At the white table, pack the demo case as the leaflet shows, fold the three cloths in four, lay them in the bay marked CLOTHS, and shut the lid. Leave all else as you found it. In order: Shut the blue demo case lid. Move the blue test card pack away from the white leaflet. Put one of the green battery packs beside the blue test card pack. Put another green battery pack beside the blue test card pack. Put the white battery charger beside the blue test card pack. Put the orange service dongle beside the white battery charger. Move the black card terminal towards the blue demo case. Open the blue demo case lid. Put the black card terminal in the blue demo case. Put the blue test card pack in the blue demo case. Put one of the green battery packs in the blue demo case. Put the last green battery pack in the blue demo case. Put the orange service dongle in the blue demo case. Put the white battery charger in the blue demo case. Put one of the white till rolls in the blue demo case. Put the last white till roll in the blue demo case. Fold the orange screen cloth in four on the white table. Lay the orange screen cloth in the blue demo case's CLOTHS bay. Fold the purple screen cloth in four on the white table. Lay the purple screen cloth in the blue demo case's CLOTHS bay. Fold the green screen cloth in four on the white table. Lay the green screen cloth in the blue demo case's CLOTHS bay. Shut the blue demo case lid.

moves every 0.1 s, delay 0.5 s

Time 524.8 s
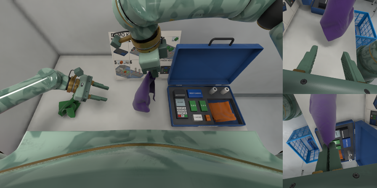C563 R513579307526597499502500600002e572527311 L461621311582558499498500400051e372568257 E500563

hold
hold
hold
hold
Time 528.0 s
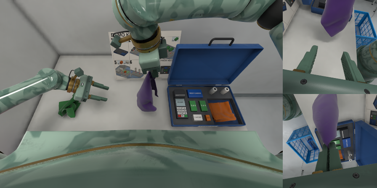C563 R513579307526597499502500600002e572527311 L461621311582558499498500400051e372568257 E500563

hold
hold
hold
hold
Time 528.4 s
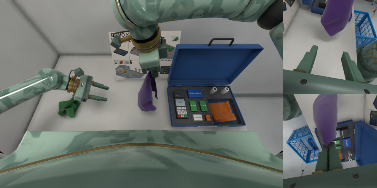C563 R513579307526597499502500600002e572527311 L461621311582558499498500400051e372568257 E500563

hold
hold
hold
hold
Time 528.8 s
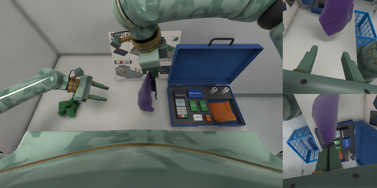C563 R513579307526597499502500600002e572527311 L461621311582558499498500400051e372568257 E500563

hold
hold
hold
hold
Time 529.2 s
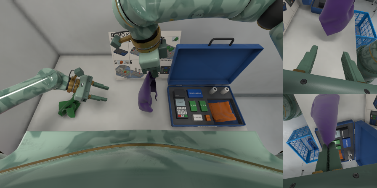C563 R513579307526597499502500600002e572527311 L461621311582558499498500400051e372568257 E500563

hold
hold
hold
hold
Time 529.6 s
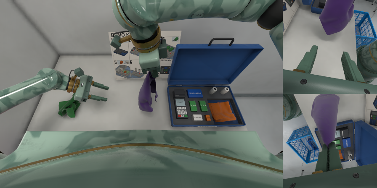C563 R513579307526597499502500600002e572527311 L461621311582558499498500400051e372568257 E500563

hold
hold
hold
hold
